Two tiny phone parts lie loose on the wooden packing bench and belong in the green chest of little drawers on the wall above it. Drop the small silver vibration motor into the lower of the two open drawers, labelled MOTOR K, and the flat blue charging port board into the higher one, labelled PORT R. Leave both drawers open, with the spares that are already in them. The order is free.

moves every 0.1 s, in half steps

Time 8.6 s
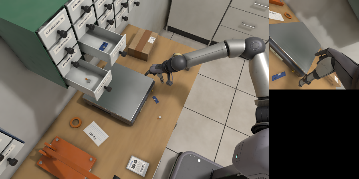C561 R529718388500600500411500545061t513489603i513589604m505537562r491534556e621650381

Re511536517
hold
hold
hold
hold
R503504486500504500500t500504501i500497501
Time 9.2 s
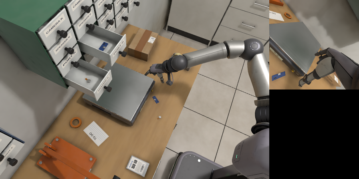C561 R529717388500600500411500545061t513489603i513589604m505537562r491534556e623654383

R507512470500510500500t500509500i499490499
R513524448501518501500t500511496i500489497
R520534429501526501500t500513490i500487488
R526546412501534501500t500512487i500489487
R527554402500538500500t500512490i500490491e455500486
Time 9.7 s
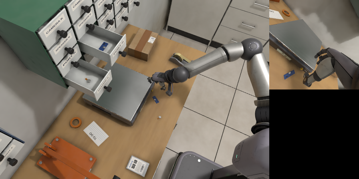C561 R532723377499600501419499558035t513506596i513571595m505537562r491534556e620653382

R527562400500538500500t501511495i501490497e439510481
R524566402501536501500i501496499
R524576411501534501500t500505499i501493498m500500499r500500499
R523582421501530501500t500500499i501497500m501500500
R517584438500524500500t500501500i500498501m500500501
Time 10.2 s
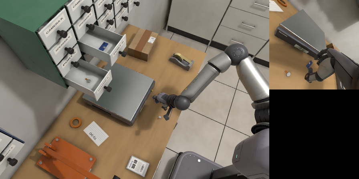C561 R537739356499600502437498578019t514517590i514560591m505537562r491534555e604656377

R511578458500516500500i500500501m500500501
R507562476t500501500i500497499m499500500
R504544487499504501500t501509497i502489496m500500497r500500498
R503524494t500501500i500501500m500500499r500500501e493520499
Rr500500501e499514501
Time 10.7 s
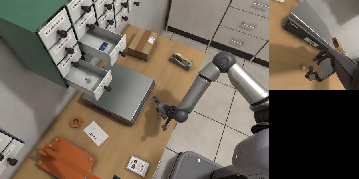C561 R539753351499600501443498582011t514522589i515554590m505537561r491534554e596664373

R499500499i499506502
Rm500500501
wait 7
R500498497
hold
hold
R501514496
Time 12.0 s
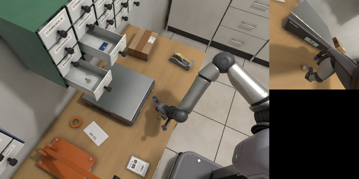C561 R539753351499600501443498582017t514519591i514560591m505537562r491534555e596664373

R503530494
R504542496
R501542496
R500536497
R501528499
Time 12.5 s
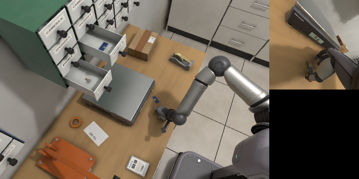C561 R539761350499600501443499582017t514519591i514560591m505537562r491534555e593669372

R501518499
R501512499
hold
hold
hold
R500498497
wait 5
R501500499
R501502499
R501504499
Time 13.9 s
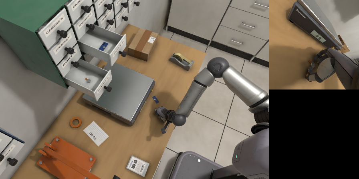C561 R539764350499600501443498582017t514519591i514560591m505537562r491534555e593671372

R500504497
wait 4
R501498499
Ri499500501
R503500500
R501502499
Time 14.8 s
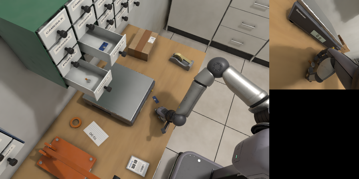C561 R539764350499600501443498582017t514519591i514559592m505537562r491534555e593671372

hold
hold
Rt500504500i500496500
Rt501505500i501495500
hold
Ri501495500
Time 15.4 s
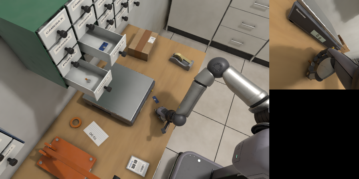C561 R539764350499600501443498582010t514523590i515555591m505537562r491534555e593671372

Rt500502500i500495500
hold
Rt500503500i500496500
Rt500503500i500496500
Rt500503500i500496500
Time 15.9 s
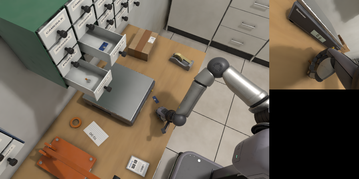C561 R539764350499600501443498582005t514526590i515550591m505537562r491534555e593671372

Rt500499500i500499500
Rt500502499i500498499m500500498r500500498
Ri501497498m500500497
R501500499t501504499i501496499r500500497
Rm500500497
Rr500500498
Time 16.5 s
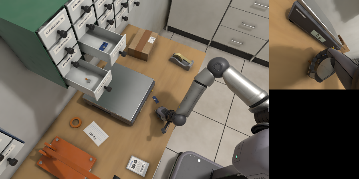C561 R539764350499600501443498582005t515526590i516549591m505537559r491534552e593671372

Rm500500497r500500498
hold
Rm500500497r500500498
R500498497
R500492497
R500484497t500504498m500501499r500501499
R499472499
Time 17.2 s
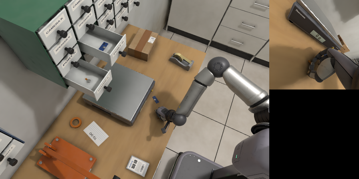C561 R539763350499600501443498582005t515526590i516549592m505537554r491534549e593670372

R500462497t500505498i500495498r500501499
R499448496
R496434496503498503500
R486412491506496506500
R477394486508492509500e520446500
